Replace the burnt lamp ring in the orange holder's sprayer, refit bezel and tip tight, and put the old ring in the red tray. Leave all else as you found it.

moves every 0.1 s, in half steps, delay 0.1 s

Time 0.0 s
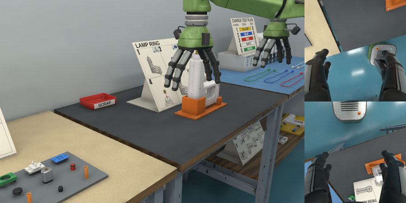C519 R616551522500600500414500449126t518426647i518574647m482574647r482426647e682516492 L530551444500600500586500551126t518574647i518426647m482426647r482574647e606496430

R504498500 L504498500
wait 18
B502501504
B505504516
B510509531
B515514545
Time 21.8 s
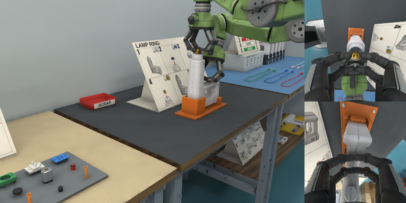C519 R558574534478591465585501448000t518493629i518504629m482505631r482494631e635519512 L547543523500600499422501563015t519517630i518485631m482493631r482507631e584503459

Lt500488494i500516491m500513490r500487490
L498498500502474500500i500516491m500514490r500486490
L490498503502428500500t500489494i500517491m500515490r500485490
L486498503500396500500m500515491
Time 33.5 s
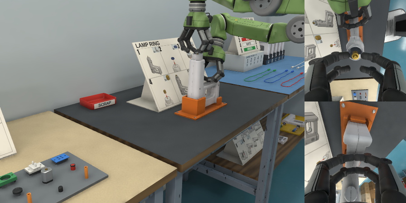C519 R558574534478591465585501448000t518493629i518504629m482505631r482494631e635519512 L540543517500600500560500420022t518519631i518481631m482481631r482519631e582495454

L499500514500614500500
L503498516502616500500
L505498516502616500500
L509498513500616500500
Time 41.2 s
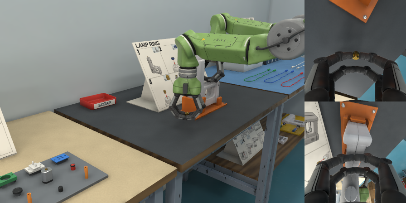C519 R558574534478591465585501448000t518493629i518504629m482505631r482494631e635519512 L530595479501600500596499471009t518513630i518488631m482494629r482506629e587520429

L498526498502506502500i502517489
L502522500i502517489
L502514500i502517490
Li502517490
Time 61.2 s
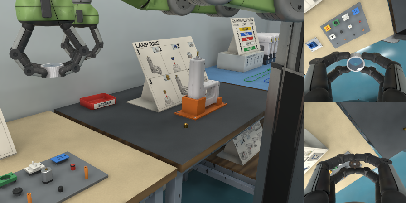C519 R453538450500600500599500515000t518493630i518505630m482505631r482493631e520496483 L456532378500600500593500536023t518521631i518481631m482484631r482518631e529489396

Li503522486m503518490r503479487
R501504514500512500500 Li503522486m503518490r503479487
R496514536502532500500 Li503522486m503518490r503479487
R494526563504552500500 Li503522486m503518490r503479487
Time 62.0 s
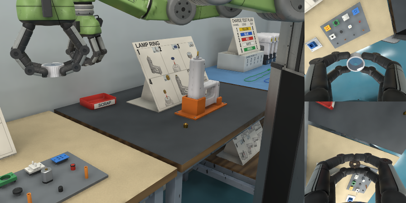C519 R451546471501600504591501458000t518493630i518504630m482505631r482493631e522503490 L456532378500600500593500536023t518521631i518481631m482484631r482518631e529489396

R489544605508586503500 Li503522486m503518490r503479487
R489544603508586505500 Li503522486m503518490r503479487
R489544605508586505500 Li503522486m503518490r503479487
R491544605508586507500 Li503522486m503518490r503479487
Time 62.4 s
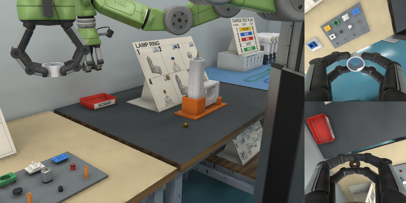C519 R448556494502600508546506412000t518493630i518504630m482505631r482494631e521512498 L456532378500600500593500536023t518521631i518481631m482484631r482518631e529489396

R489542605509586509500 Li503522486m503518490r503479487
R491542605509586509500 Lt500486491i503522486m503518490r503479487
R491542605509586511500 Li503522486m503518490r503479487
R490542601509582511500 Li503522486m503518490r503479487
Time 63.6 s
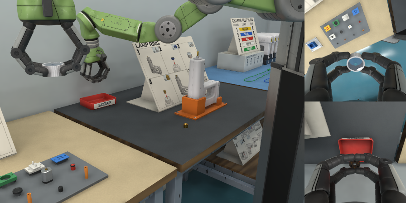C519 R443576539503599517428514433000t518493630i518504630m482505631r482493631e517520515 L456532378500600500593500536023t519521631i518481631m482484631r482518631e529489396

R500512502 Li503522486m503517490r503479487
R501536510498498500500 Li503522486m503517490r503479487
R503554516496498500500 Li503522486m503517491r503479488
R501562518496500502500 Li503522486m503517491r503479488
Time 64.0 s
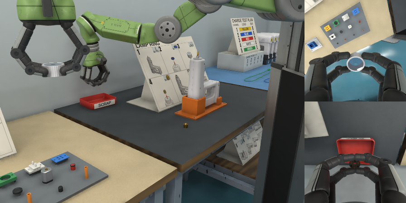C519 R443581540504599516428514432000t518493630i518504630m482505631r482493631e517520515 L456532378500600500593500536023t519521631i518481631m482484631r482518631e529489396

R501558516496500502500t500504498i500493496m500492496r500508496 Li503522486m503517491r503479488
R503544510t500505497i500492495m500491495r500509495 Li503522486m503518490r503479487
R504536504m500491494 Li503522486m504518490r503479487
R502534500 Li503522486m504518490r503479487
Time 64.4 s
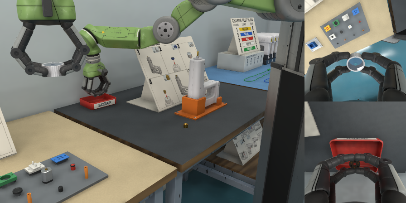C519 R442592543503599514428512431000t518493630i518504630m482505631r482493631e516521517 L456532378500600500593500536023t519520631i518481631m482484631r482518631e529489396

R502534500i500493496m500492495 Li503522486m504518490r503479487
R502532500i500492495m500491494 Li503522486m504517490r503479487
R504524500500500502500 Li503522486m504517490r503479487
R502510500 Li503522486m504517490r503479487
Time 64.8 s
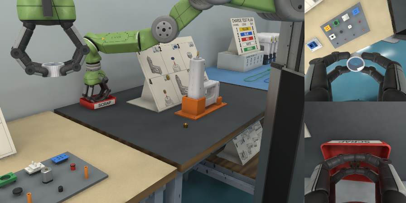C519 R443600543503599514428512431000t518493630i518504630m482505631r482493631e514520518 L456532378500600500593500536023t519520631i518481631m482484631r482518631e529489396

Rt500504498i500493496m500492496r500508496 Li503522486m504517490r503479487
Rt500503498i500495497m500493496r500507496 Li503522486m504517490r503479487
Li503522486m504517490r503479487
Li503522486m504517490r503479487
Li503522486m504517490r504479487
R502496498 Li503522486m504517490r504479487
Li503522486m504517490r504479487
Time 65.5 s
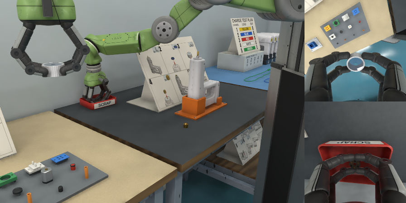C519 R442601543503599514428511431000t518493630i518504630m482505631r482493631e514521518 L456532378500600500593500536023t519520631i518481631m482484631r482518631e529489396

Li503522486m504517490r504479487
Li503522486m504517490r504479487
Li503522486m504517490r504479487
Li504522486m504517491r504479488
Rt500500499i500499498m500498497r500502497 Li504522486m504517491r504479488
Rt500493501i500508500m500507499r500494499 Li504522486m504517490r504479487
Rt500489502i500514500m500513500r500488500 Li504522486m504517490r504479487
Rt500489502i500514501m500513501 Li504522486m504517490r504479487
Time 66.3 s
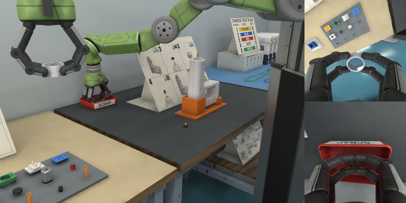C519 R442601543503599514428511431000t518491630i518506630m482506630r482492630e515521518 L456532378500600500593500536023t519520631i518481631m482484631r482518631e529489396

Rt500492501r500490501 Li504522486m504517490r504479487
Ri500504500r500494500 Li504522486m504517490r504479487
Rt500497499r500495500 Li504522486m504517490r504479487
Rt500499498r500497500 Li504522486m504517490r504479487
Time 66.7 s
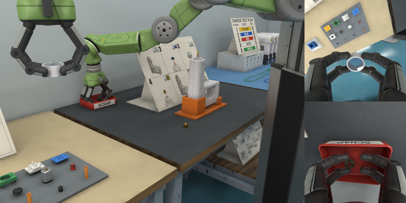C519 R442601543503599514428511431023t518479632i518519631m482518631r482480631e515521518 L456532378500600500593500536023t519520631i518481631m482484631r482518631e529489396

Li504522486m504517490r504479487
Rt500501499r500501500 Li504522486m504517490r504479487
Li504522486m504517490r504479487
Rt500501500m500499499r500500499 Li504522486m504517490r504479487
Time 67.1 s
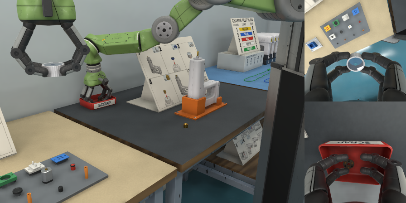C519 R442601543503599514428511431024t518478630i518519630m482519631r482478631e515521518 L456532378500600500593500536023t519520631i518481631m482484631r482518631e529489396

Rt500503500i500496499m500496498r500503499 Li504522486m504517490r504479487
Rt500505498i500493497m500493496r500507497 Li504522486m504517490r504479487
Rt500505498i500493497m500493497r500502501 Li504522486m504517490r504479487
Rr500502501 Li504522486m504517490r504479487
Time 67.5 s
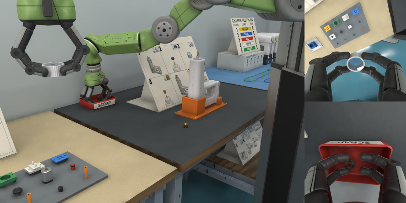C519 R442601543503599514428511431018t518481630i518516629m482516629r482481630e515521518 L456532378500600500593500536023t519520631i518481631m482484631r482518631e529489396

Rr500502501 Li504522486m504517491r504479487
Rr500502501 Li504522486m504517491r504479487
Rr500502501 Li504522486m504517491r504479487
Rr500502501 Li504522486m504517490r504479487
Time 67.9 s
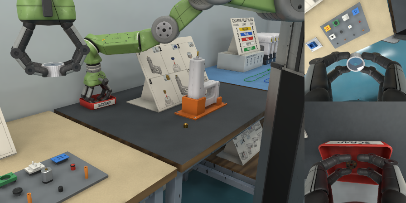C519 R442601543503599514428511431011t518485628i518512627m482511627r482484630e515521518 L456532378500600500593500536023t519520631i518481631m482484631r482518631e529489396

Li504522486m504517490r504479487
Li504522486m504517490r504479487
Li504522486m504517491r504479487
Li504522486m504517491r504479487
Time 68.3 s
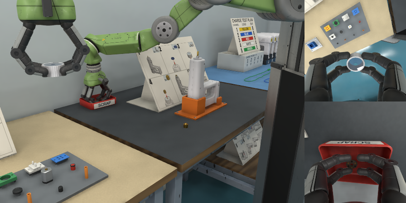C519 R442601543503599514428511431011t518485628i518511627m482511627r482486631e515521518 L456532378500600500593500536023t519520631i518481631m482484631r482518631e529489396

Li504522486m504517491r504479487
Li504522486m504517491r504479487
Li504522486m504517491r504479487
Li504522486m504517491r504479487
R502492500 Li504522486m504517491r504479487
R502488500 Li504522486m504517491r504479487
R502490498 Li504522486m504517491r504479487
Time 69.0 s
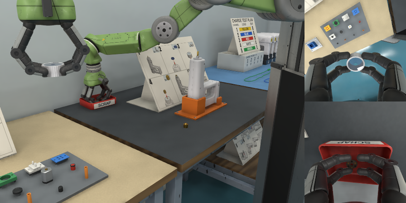C519 R442600543503599514428512431011t518485628i518511627m482511627r482486631e515521518 L456532378500600500593500536023t519520631i518481631m482484631r482518631e529489396

Li504522486m504517491r504479487
Li504522486m504517491r504479487
Li504522486m504517491r504479487
Rr500498499 Li504522486m504517491r504479487
Rr500495502 Li504522486m504517491r504479487
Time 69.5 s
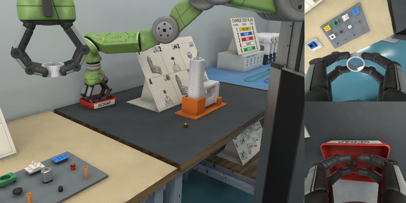C519 R442599543503599514428512431011t518485628i518511627m482511627r482486631e515521518 L456532378500600500593500536023t519520631i518481631m482484631r482518631e529489396

Li504522486m504517491r504479487
Rr500495502 Li504522486m504517491r504479487
Rr500495502 Li504522486m504517491r504479487
Rr500495502 Li504522486m504517491r504479487
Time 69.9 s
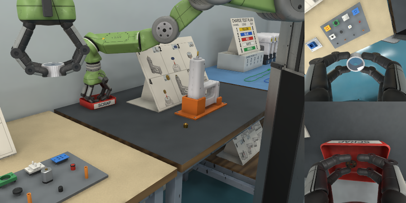C519 R442599543503599514428511431011t518485628i518511627m482511627r482481633e515521518 L456532378500600500593500536023t519520631i518481631m482484631r482518631e529489396

Rr500495502 Li504522486m504517491r504479487
Rr500499501 Li504522486m504517491r504479487
Rr500502501 Li504522486m504517491r504479487
Rr500502501 Li504522486m504517491r504479487
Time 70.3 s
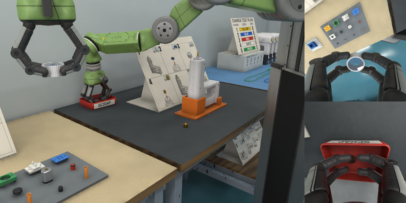C519 R442599543503599514428511431011t518485628i518511627m482511627r482476635e515521518 L456532378500600500593500536023t519520631i518481631m482484631r482518631e529489396

Rr500502501 Li504522486m504517491r504479487
Rr500502501 Li504522486m504517491r504479487
Rr500502501 Li504522486m504517491r504479487
R504494500t500497502i500507503m500507503r500503494 Li504522486m504517491r504479487
R504482500m500508503r500502494 Li504522486m505517491r504479487
R504470500t500497502i500507503m500507503 Li504522486m505517491r504479487
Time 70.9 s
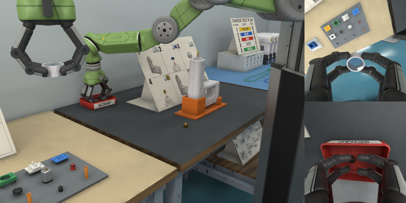C519 R442599543502599514428511431012t518484628i518512628m482512628r482480636e515521518 L456532378500600500593500536023t519520631i518481631m482484631r482518631e529489396

R502466500 Li504522486m505517491r504479487
R502464500 Li504522486m505517491r504479487
R502464500 Li504522486m505517491r504479487
R502460500 Li504522486m505517491r504479487
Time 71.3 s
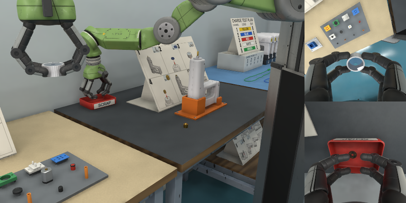C519 R442593543502599514428511431022t518481630i518519631m482519631r482481630e516521517 L456532378500600500593500536023t519520631i518481631m482484631r482518631e529489396

R502446500498496500500 Li504522486m505517491r504479487
R504428500494494498500 Li504522486m505517491r504479487
R502404502494492498500 Li504522486m505517491r504479487
R502390500494490498500 Li504522486m505517491r504479487
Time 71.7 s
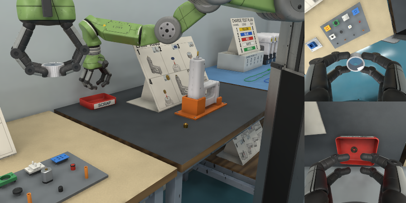C519 R442581543502599512430510429022t518481630i518519631m482519631r482481630e517521518 L456532378500600500593500536023t519520631i518481631m482484631r482518631e529489396

R502382500492488501500 Li504522486m505517491r504479487
R502382500492488499500 Li504522486m505517491r504479487
R500380500492490499500 Li504522486m505517491r504479487
R500382500492490499500 Li504522486m505517491r504479487
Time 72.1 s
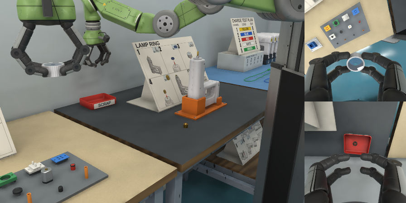C519 R443557543500600507436506424022t518481630i518519631m482519631r482481630e515514520 L456532378500600500593500536023t519520631i518481631m482484631r482518631e529489396

R502386500492490499500 Li504522486m505517491r504479487
R502394500494490498500 Li504522486m505517491r504479487
R504416500494492498500 Li504522486m505517491r505479487
R504440500496494500500 Li504522486m505517491r505479487
